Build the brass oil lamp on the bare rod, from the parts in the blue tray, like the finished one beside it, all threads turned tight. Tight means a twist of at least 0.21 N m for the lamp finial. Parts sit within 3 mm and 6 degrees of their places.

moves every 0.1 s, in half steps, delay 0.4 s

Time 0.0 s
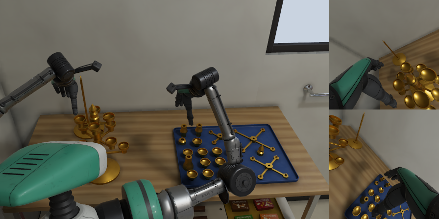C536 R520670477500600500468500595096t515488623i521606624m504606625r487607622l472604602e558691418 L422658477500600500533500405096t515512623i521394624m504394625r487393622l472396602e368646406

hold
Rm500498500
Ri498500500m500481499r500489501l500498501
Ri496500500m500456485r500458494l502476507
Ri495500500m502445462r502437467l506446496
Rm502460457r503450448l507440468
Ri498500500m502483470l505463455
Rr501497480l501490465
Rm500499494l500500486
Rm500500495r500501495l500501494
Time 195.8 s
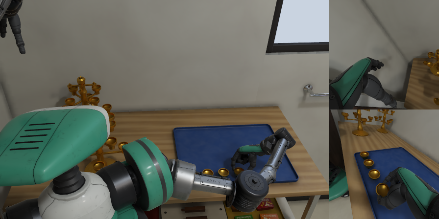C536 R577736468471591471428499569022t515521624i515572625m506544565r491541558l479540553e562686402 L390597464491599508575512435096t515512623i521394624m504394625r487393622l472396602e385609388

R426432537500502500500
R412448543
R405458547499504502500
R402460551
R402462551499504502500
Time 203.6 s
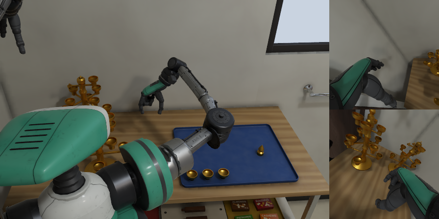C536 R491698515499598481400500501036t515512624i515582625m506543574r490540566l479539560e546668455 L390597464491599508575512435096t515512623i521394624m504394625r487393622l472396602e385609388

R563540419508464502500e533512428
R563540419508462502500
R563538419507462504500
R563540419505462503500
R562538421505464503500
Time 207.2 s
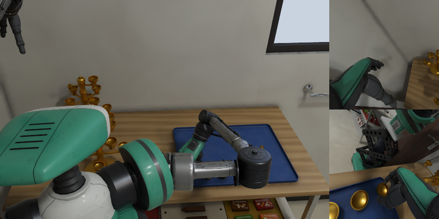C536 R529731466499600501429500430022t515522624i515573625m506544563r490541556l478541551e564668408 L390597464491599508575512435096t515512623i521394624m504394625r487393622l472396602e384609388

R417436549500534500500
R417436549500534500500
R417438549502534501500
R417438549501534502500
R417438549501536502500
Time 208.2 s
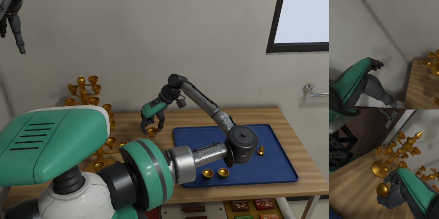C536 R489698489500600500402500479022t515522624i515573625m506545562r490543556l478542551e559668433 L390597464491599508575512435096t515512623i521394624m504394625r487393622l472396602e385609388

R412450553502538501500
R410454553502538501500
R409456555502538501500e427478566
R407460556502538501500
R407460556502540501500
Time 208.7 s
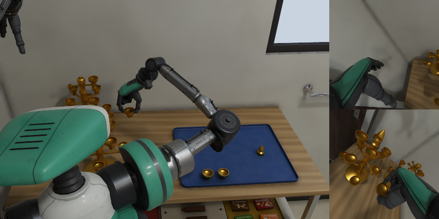C536 R467683503500600500400500510022t515522624i515573625m506545562r490543556l478542551e548666452 L390597464491599508575512435096t515512623i521394624m504394625r487393622l472396602e385609388

R407464556502540499500
R407466556502540499500
R406466558502538501500
R406466558502538501500
R406466558502540499500e387454512
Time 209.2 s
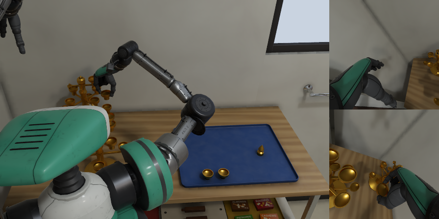C536 R443671517500600499409500543022t515522624i515573625m506545562r490543556l478542551e528662469 L390597464491599508575512435096t515512623i521394624m504394625r487393622l472396602e385610388

R407470556502540499500
R411484555504538499500
R420506551504534499500
R449526536502524499500
R478538519502512499500
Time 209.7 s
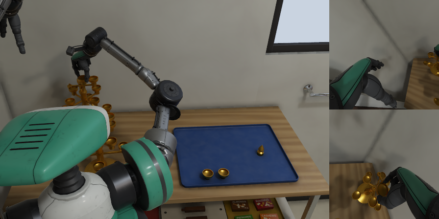C536 R418663532500600498429501571022t515522624i515573625m506545562r490543556l478542551e500653477 L390597464491599508575512435096t515512623i521394624m504394625r487393622l472396602e385609388

R500530508
hold
hold
hold
R499512502
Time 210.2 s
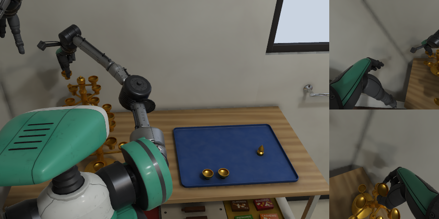C536 R401665542500600499448501586022t515522624i515573625m506545562r490543556l478542551e477649475 L389597464491599508575512435096t515512623i521394624m504394625r487393622l472396602e385609388

R501522504
R501526504
R502520501
R501520498
R501518498t500515497i502485497
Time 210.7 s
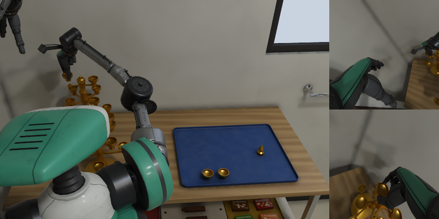C536 R402667542500600500448500586022t515522624i515573625m506545562r490543556l478542551e478650476 L389597464491599508575512435096t515512623i521394624m504394625r487393622l472396602e385609388

Rt500505499i501495499
Rt500499500i500501500
Ri500501500
Rt501498500i500501500
Rt500498500i500502500
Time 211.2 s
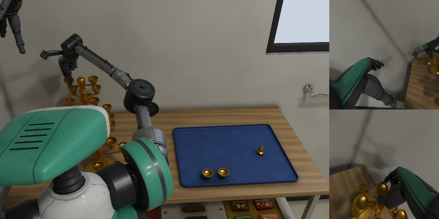C536 R402673543500600500448500586022t515522624i515573625m506545562r490543556l478542551e480653477 L390597464491599508575512435096t515512623i521394624m504394625r487393622l472396602e385609388

Rt500494500i500505500m500499502r500499501l500499501
R500500500t500492500i500507500m500499505r500499502
Rm500500506r500498506l501498505
Rm500500506r500499504l501499504
Rm500500506r500499506l501498504
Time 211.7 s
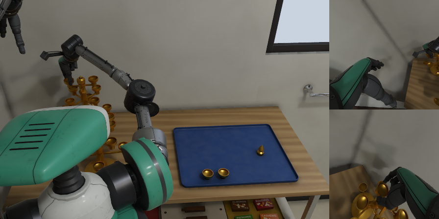C536 R402673543500600500449500586026t515519624i515575625m506545562r490543556l478542551e481653477 L390597464491599508575512435096t515512623i521394624m504394625r487393622l472396602e385609388

Rm500499505r500499505l500500504
hold
Rr500500502l501500502
Rr500500501l501500501
hold
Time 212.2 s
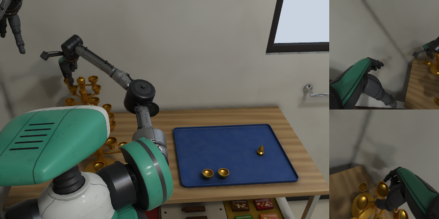C536 R402674543500600500448500586037t515511624i515582625m506544571r490541561l479539556e480653477 L390597464491599508575512435096t515512623i521394624m504394625r487393622l472396602e385609388

hold
R513482507
R531464514
R557448519501496498500e528476495
R578446516501488498500
R600462506501478498500
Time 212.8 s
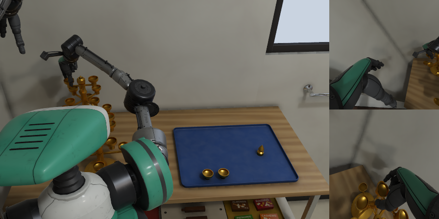C536 R402673543500600500448500586037t515511624i515582625m506543574r490540566l479539559e480653477 L390597464491599508575512435096t515512623i521394624m504394625r487393622l472396602e385609388

R610484490502470499500
R613504478503466497500
R613512472503464497500
R610518467503462497500e606528480
R609522462503462497500e605526470
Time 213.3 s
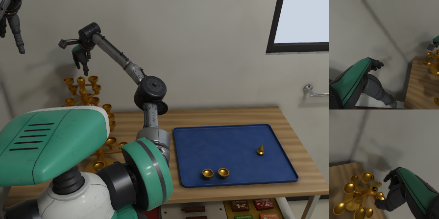C536 R421663546502600501439500579037t515511624i515582625m506543574r490540566l479539559e490650477 L389597464491599508575512435096t515512623i521394624m504394625r487393622l472396602e385610388

R606526458503462497500
R603532453503462497500
R598536449503462497500
R595540444503464497500
R590544441501464498500
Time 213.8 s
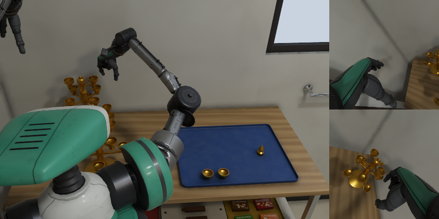C536 R449667538503600506417499556037t515511624i515582625m506543574r490540566l479539559e519657473 L390597464491599508575512435096t515512623i521394624m504394625r487393622l472396602e385609388

R589546437501464498500
R585550435502464499500
R584550433502464499500
R582552433502466499500
R582552433502466499500e548512418
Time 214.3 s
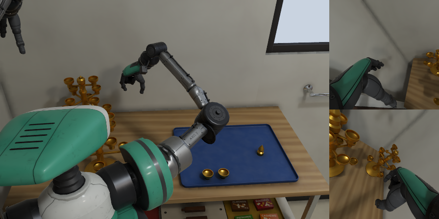C536 R474677524503599511404500526037t515511624i515582625m506543574r490540566l479539559e541665459 L390597464491599508575512435096t515512623i521394624m504394625r487393622l472396602e385609388

R582554433502466501500e540518419
R581552434502464501500e530512423
R581554434502464501500e527510422
R582554433502466501500
R581550434502466501500
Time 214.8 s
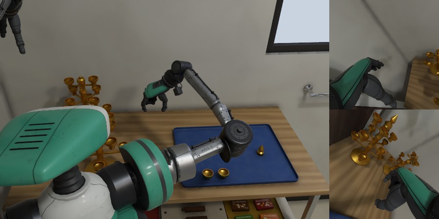C536 R495690507499599516400500496037t515511624i515582625m506543574r490540566l479539559e557667438 L390597464491599508575512435096t515512623i521394624m504394625r487393622l472396602e385609388

R584554431502466501500
R581550434502466501500
R581552434502466501500e503516441
R583552435502464501500
R583552435501464502500
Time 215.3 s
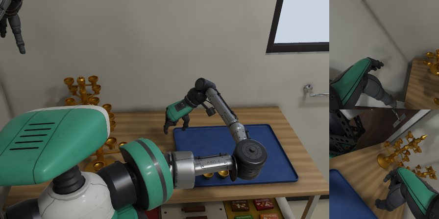C536 R516704490493598518406500466037t515511624i515582625m506543574r490540566l479539559e563670418 L390597464491599508575512435096t515512623i521394624m504394625r487393622l472396602e385609388

R580552438501466502500e499490458
R575554441502470501500e498466467
R555548455500478500500e499458481
R534538472500486500500e499474489
R516522488500492500500
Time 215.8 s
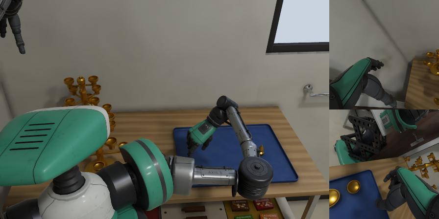C536 R536717474485597519421499439037t515511624i515582625m506543574r490540566l479539559e564674402 L390597464491599508575512435096t515512623i521394624m504394625r487393622l472396602e385610388

hold
hold
hold
R498518501
R498538501t500503500i500497500
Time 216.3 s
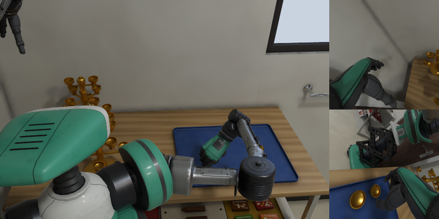C536 R547727465481597517431499428037t515511624i515582625m506543574r490540566l479539559e564668397 L390597464491599508575512435096t515512623i521394624m504394625r487393622l472396602e385609388

R498544501t500509500i500492500
R500538500t500512500i500488500
R500522500501500498500t500501500i500499500
R500508500t500505499i500495499r500500499l500500499
Rt501512498i502488498m500500497r500500497l500500498
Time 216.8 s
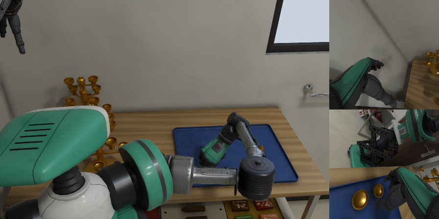C536 R546732465481597517431499428035t515512624i515581625m506543574r490540566l479539559e564668398 L390597464491599508575512435096t515512623i521394624m504394625r487393622l472396602e385609388

Rt501520496i502479495l501500497
Rm500500497r500500497
Rt501520495i502481495m500500497r500500497l501501497
Rm500500497r500500497
Rm500500497r500500497l500500498
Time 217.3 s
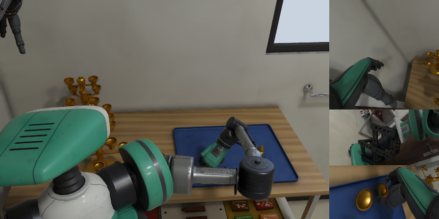C536 R546736465482597517431500428022t515521624i516572625m506544572r490540564l479539558e564669399 L390597464491599508575512435096t515512623i521394624m504394625r487393622l472396602e385609388

Rm500500497r500501497l500500498
hold
R498496499m500500497r500501498l500501498
R493478502500502500500
R483458508
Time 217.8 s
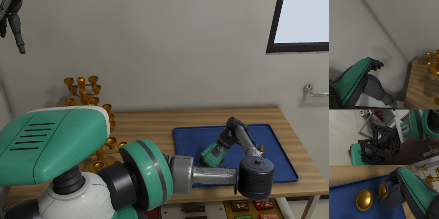C536 R546736465482597517431500428022t515521624i515572625m506544567r490540560l479540554e564669399 L390597464491599508575512435096t515512623i521394624m504394625r487393622l472396602e385609388

R457446522500506500500m500501498r500501499l500501499
R431442534500508500500
R413444541500510500500
R408450544499510502500r499501499
R405454545499510502500
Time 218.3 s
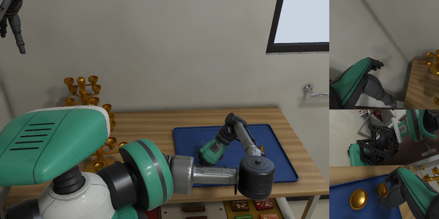C536 R544730467483597517430500429022t515521624i515572625m506544564r490541557l479541552e564668398 L390597464491599508575512435096t515512623i521394624m504394625r487393622l472396602e385609388

R407454546500510500500
R407452546500512500500e497506559
R407452546502512501500e491508566
R407452548501512502500
R405454545499510502500
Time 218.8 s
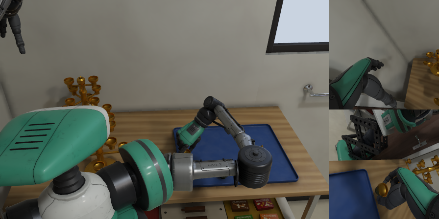C536 R521717478484597518424500435022t515521624i515572625m506545562r490542556l478542551e564667407 L390597464491599508575512435096t515512623i521394624m504394625r487393622l472396602e385609388

R405450547501510502500
R407452546502512501500
R408452544502512501500
R407452546502510501500
R407454546502510501500
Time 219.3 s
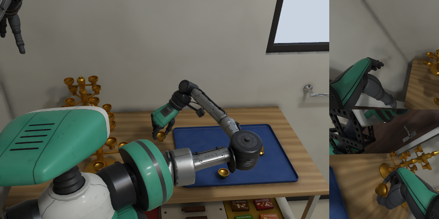C536 R497704490486597519418500443022t515521624i515572625m506545562r490542556l478542551e562668425 L390597464491599508575512435096t515512623i521394624m504394625r487393622l472396602e385610388

R407454548502512501500
R407452546502512501500
R407452546502510501500e436488572
R405452545502510501500
R405452545502512501500
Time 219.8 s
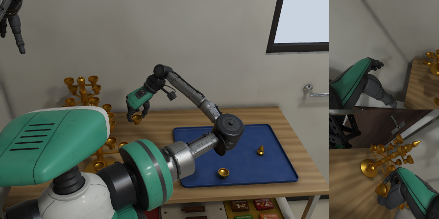C536 R473692503489597521413500451022t515521624i515572625m506545562r490542556l478542551e552668446 L390597464491599508575512435096t515512623i521394624m504394625r487393622l472396602e385610388

R407456546502512501500
R407452546502510501500
R407452546502510501500
R407454546502512501500
R409456546502512501500
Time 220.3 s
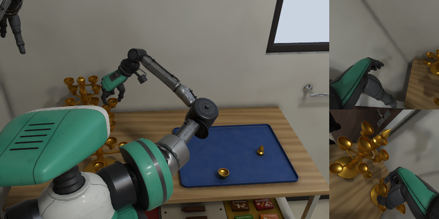C536 R449680515491597521408500460022t515521624i515572625m506545562r490542556l478542551e533665466 L390597464491599508575512435096t515512623i521394624m504394625r487393622l472396602e385609388

R416460544502510501500e400462517
R435478535504508501500e425470509
R456494526504506501500e451482504
R480502513
R495502505
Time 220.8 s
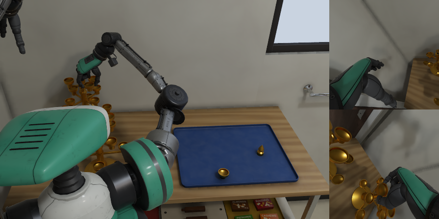C536 R425668527493597522405500469022t515521624i515572625m506545562r490542556l478542551e508659476 L390597464491599508575512435096t515512623i521394624m504394625r487393622l472396602e385609388

hold
hold
hold
hold
R501510502
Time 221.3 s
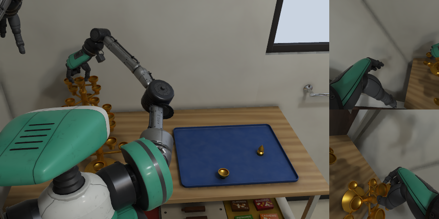C536 R417667531493597523404500472022t515521624i515572625m506545562r490542556l478542551e496654478 L390597464491599508575512435096t515512623i521394624m504394625r487393622l472396602e385610388

R501522502
R501526502
R502522501
R502518499
R501516498t501515497i502485497
R500512500t500505499i500495499
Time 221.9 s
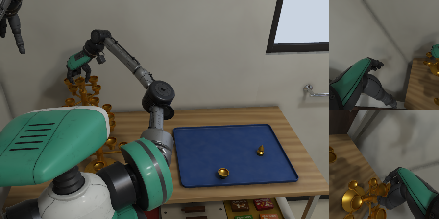C536 R417669532493597524404500472022t515521624i515572625m506545562r490542556l478542551e497655478 L390597464491599508575512435096t515512623i521394624m504394625r487393622l472396602e385610388

R500504500t500499500i500501500
Rt500499500i500501500
Rt500498500i500501500
Rt500498500i500502500
Rt500494500i500505500m500500502r500499501l500499501
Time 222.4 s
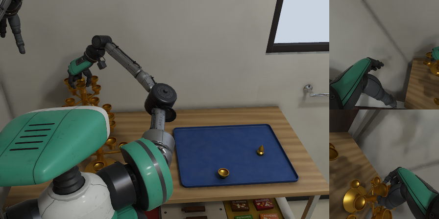C536 R417674532493597524404500472023t515521624i515573625m506545562r490542556l478542551e499658478 L390597464491599508575512435096t515512623i521394624m504394625r487393622l472396602e385610388

Rt500493500i500507500m500499506r500497503l500500503
Rr500498506l500499503
Rm500500506l501498506
Rm500500506
Rm500500505r500500502l500500503
Rr500500502l500500502
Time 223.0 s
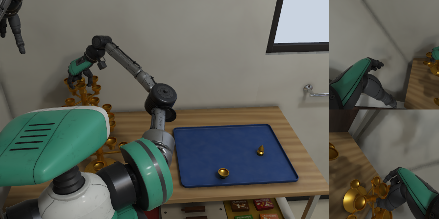C536 R417674532493597524404500472034t515513624i515580625m506544566r490540558l478541553e499658478 L390597464491599508575512435096t515512623i521394624m504394625r487393622l472396602e385610388

Rr500500502
Rm500500501r500500502
Rr500500502
hold
R501496498
R502476499
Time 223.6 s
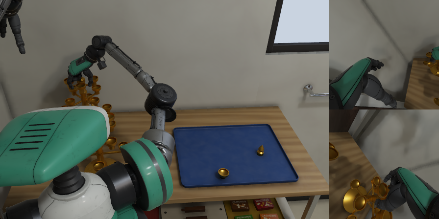C536 R417674532493597524404500472036t515511624i515582625m506544574r490540565l478539559e499658478 L390597464491599508575512435096t515512623i521394624m504394625r487393622l472396602e385610388

R512456495
R540454482502496501500
R573470465504492501500
R598498457504490501500e605516478
R605524455504490501500
R605536453504488501500
R603542453504488501500
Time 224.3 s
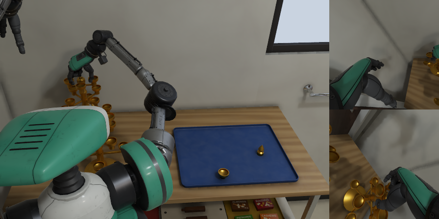C536 R420667530493597524404500471036t515511624i515582625m506544574r490540566l478539559e500656477 L389597464491599508575512435096t515512623i521394624m504394625r487393622l472396602e385610388

R603540455502490501500
R603540453502490501500
R605540453501488502500
R605540453503488503500
R605540453503488503500
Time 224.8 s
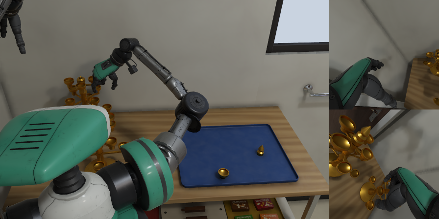C536 R446672519489595528407500463036t515511624i515582625m506544574r490540566l478539559e528663469 L390597464491599508575512435096t515512623i521394624m504394625r487393622l472396602e384609388

R603538453502488501500e567510412
R603538453502490501500
R603540455501490502500
R605540455503488503500
R605540453503488503500
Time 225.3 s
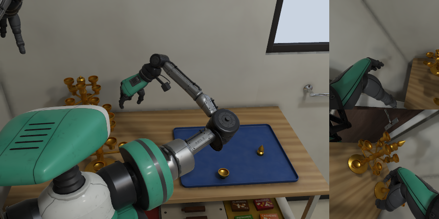C536 R470681508485594531411500455036t515511624i515582625m506544574r490540566l478539559e550666449 L390597464491599508575512435096t515512623i521394624m504394625r487393622l472396602e384609388

R605538453501488502500e522512415
R603538453501490502500e514514421
R603538455504490501500e510512424
R605540455504490501500e505512433
R605538455501488502500
